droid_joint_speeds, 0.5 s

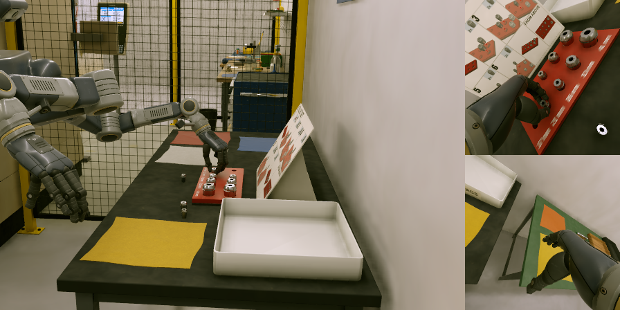R joints -19 106 69 122 -77 -98 -85, 360 -393 213, 0 0 -100, 96 -28 0, 96, tips 15 -12 123, 21 106 124, 4 106 125, -13 107 122, -28 104 102. L joints 63 65 -61 64 76 -71 -36, 577 423 40, 0 0 -100, -90 44 0, 11, tips 15 -33 124, 23 -60 125, 6 -58 125, -10 -43 55, -22 -41 51. Torso joints 537. Base. Camera 721 -1202 554, -5 96 -27, 100 6 2

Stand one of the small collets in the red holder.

[0.00, 0.00, 0.00, 0.00, 0.00, 0.00, 0.00, 0.00, 0.000, 0.000, 0.000, 0.000, 0.000, 0.000, 0.000, 0.000, 0.000, 0.000, 0.000, 0.000, 0.000, 0.000, 0.000, 0.01, 0.02, -0.04, -0.01, 0.04, 0.03, 0.00, 1.00, -0.002, 0.017, 0.005, 0.002, -0.011, 0.004, 0.000, -0.006, 0.003, 0.000, 0.000, 0.000, 0.000, 0.000, 0.000, -0.001, 0.000, 0.000, 0.000]
